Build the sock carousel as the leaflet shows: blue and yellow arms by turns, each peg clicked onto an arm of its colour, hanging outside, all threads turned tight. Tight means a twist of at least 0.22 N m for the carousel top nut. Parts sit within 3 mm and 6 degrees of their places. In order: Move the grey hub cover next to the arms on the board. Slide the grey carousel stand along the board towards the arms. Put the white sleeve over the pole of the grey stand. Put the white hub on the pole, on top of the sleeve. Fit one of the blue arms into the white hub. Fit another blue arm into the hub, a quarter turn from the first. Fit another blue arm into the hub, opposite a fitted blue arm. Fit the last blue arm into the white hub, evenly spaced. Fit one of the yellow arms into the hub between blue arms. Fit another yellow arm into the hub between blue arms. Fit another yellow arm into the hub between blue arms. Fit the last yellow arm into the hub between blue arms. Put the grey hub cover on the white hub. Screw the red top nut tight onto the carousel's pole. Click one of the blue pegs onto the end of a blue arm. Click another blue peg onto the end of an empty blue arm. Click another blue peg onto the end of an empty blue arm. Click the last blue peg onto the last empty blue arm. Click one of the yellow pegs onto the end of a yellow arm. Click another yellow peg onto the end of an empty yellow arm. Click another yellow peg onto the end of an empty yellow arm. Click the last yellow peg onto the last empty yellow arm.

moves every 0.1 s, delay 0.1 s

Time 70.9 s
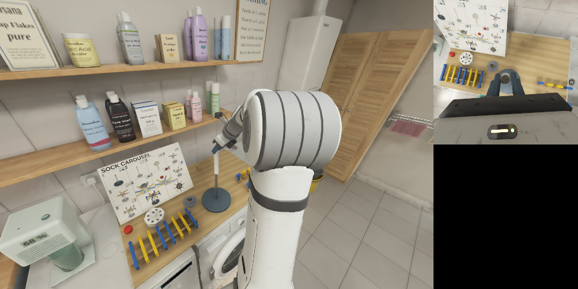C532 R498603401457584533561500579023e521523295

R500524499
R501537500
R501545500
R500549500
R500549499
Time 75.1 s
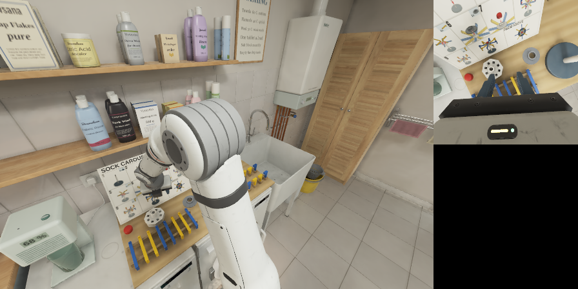C532 R435642370490591539596499527048e493529299

R472540495505516501500
R475544497506518501500
R479546498506518501500
R487539500506514501500
R494527501504510500500
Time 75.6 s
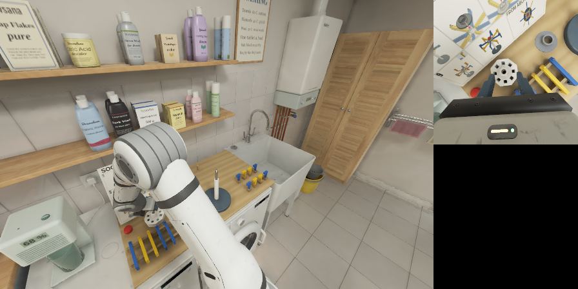C532 R421665368503587549600499496048e469542307

R498513501502505500500
hold
hold
hold
R502508505
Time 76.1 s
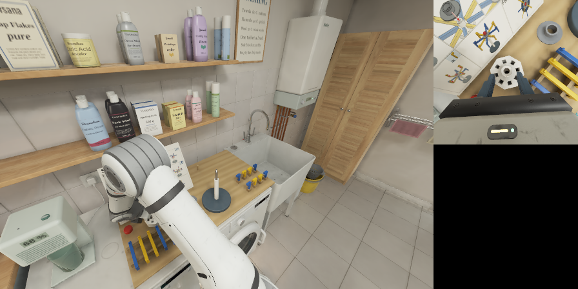C532 R419672369507585552599500487048e462548309

R504516510
R504520512
R503517511
R502510506
hold
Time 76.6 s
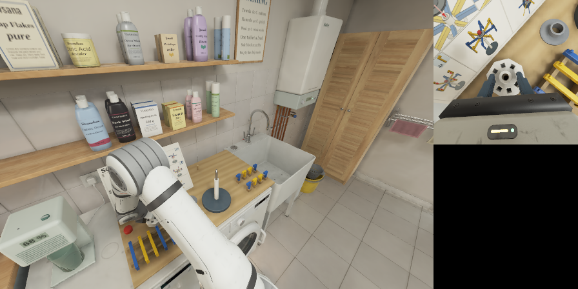C532 R420679373507585552599499487048e459553314

hold
R500500499500500501460
R500500500500500501460
R500500500500500500460
R500499500500500500460
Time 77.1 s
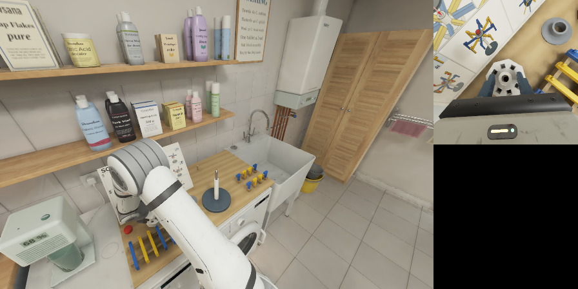C532 R420680374506585552599501487043e459554314

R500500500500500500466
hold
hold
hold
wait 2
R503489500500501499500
